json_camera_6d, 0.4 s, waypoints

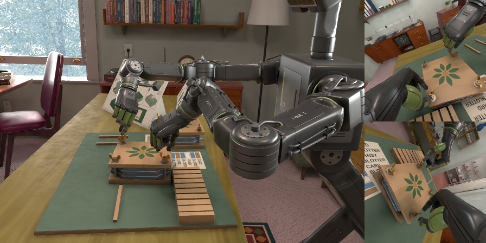R -203 28 1132, -37 91 16, 34 29 -89, 8, tips 15 31 125, 15 63 126, 7 44 74, -10 41 66, -22 39 60. L -56 77 991, -6 83 56, 99 -3 16, 7, tips 15 -31 125, 15 -62 125, 6 -44 74, -10 -40 66, -21 -39 59. Base. Camera 508, 2 -95 -31
{"right": {"position": [-0.203, 0.028, 1.132], "rotation": [0.866, 0.277, 0.416, 0.336, 0.294, -0.895], "gripper": 0.008, "thumb": [0.015, 0.031, 0.125], "index": [0.015, 0.063, 0.126], "middle": [0.007, 0.044, 0.074], "ring": [-0.010, 0.041, 0.066], "little": [-0.022, 0.039, 0.060]}, "left": {"position": [-0.056, 0.077, 0.991], "rotation": [-0.154, -0.561, 0.813, 0.986, -0.034, 0.163], "gripper": 0.007, "thumb": [0.015, -0.031, 0.125], "index": [0.015, -0.062, 0.125], "middle": [0.006, -0.044, 0.074], "ring": [-0.010, -0.040, 0.066], "little": [-0.021, -0.039, 0.059]}, "base": [0.000, 0.000, 0.000]}

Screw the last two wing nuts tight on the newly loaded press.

{"right": {"position": [-0.204, 0.046, 1.141], "rotation": [0.874, 0.286, 0.392, 0.307, 0.300, -0.903], "gripper": 0.008, "thumb": [0.014, 0.030, 0.125], "index": [0.015, 0.064, 0.126], "middle": [0.007, 0.044, 0.074], "ring": [-0.010, 0.041, 0.066], "little": [-0.022, 0.039, 0.060]}, "left": {"position": [-0.053, 0.096, 1.000], "rotation": [-0.095, -0.553, 0.828, 0.994, -0.011, 0.107], "gripper": 0.008, "thumb": [0.015, -0.031, 0.125], "index": [0.015, -0.063, 0.125], "middle": [0.006, -0.044, 0.074], "ring": [-0.010, -0.040, 0.066], "little": [-0.021, -0.039, 0.060]}, "base": [0.000, 0.000, 0.000]}
